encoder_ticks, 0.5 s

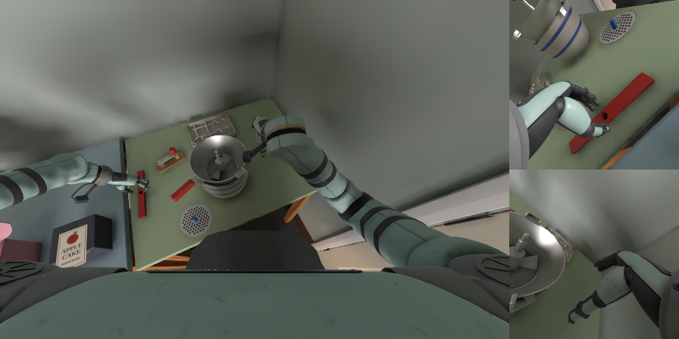R joints 36 12 -38 125 45 -123 81, 428 -11 234, 20 6 -98, 95 26 20, 81, tips 13 -10 103, 18 89 104, 3 90 105. L joints 23 83 -57 88 136 -50 -73, 345 450 33, -5 13 -99, -34 93 14, 33, tips 12 -17 104, 20 -62 105, 6 -62 106. Torso joints 308. Base. Camera 94 2 640, 49 0 -87, 0 -100 0
2457,2189,1619,3467,2565,645,2974,81,13,-10,103,18,89,104,3,90,105,2315,2997,1400,3045,3598,1478,1215,33,12,-17,104,20,-62,105,6,-62,106,308,0,0,2048

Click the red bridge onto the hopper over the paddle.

2457,2189,1619,3466,2565,645,2974,81,13,-10,103,18,89,104,3,90,105,2309,2962,1399,3010,3586,1483,1199,32,13,-19,104,20,-61,105,6,-60,105,308,0,0,2048
